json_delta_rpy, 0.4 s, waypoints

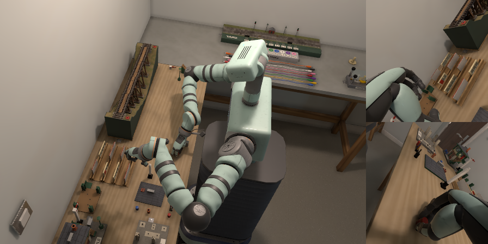R 287 34 18, 0 0 -100, 50 87 0, 7, tips 13 30 104, 18 49 105, 3 50 105. L 431 260 232, 0 0 -100, -97 26 0, 27, tips 13 -12 91, 13 -67 91, 5 -36 62. Base. Camera 189 982 1394, 6 -64 -76, -98 -18 7

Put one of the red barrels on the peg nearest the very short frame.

{"right": {"position": {"x": 6.2, "y": -6.5, "z": 3.7}, "grip": 0.00, "thumb": {"thumb_x": 1.0, "thumb_y": 8.1, "thumb_z": -2.0}, "index": {"index_x": -1.1, "index_y": -5.9, "index_z": -1.9}, "middle": {"middle_x": -0.1, "middle_y": -4.1, "middle_z": -1.0}}, "left": {"position": {"x": 0.0, "y": 0.1, "z": 0.0}, "thumb": {"thumb_x": -0.4, "thumb_y": -0.7, "thumb_z": 0.1}, "index": {"index_x": 0.2, "index_y": 0.2, "index_z": 0.4}, "middle": {"middle_x": 0.0, "middle_y": -0.1, "middle_z": -0.3}}, "base": {"forward": 0.0, "left": 0.1, "turn_left": 0.0}}
